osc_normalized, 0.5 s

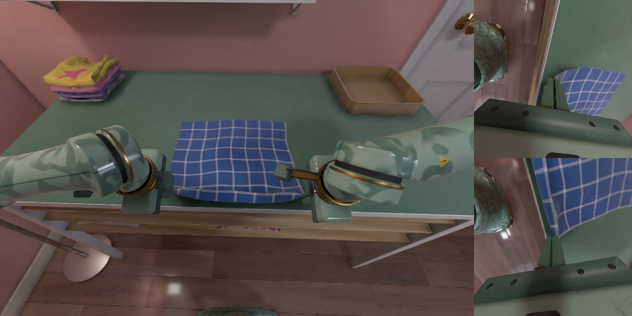R 378 -157 65, 30 0 -95, 95 -1 30, 1. L 394 164 62, 30 0 -95, 95 0 30, 2. Base. Head 0 52. Camera 179 0 459, 62 0 -78, 0 -100 0

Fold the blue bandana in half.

[0.156, 0.016, 0.107, -0.001, 0.077, -0.001, 1.00, 0.132, 0.025, 0.100, 0.000, 0.077, 0.000, 1.00, 0.002, 0.000, 0.000, 0.000, 0.000]
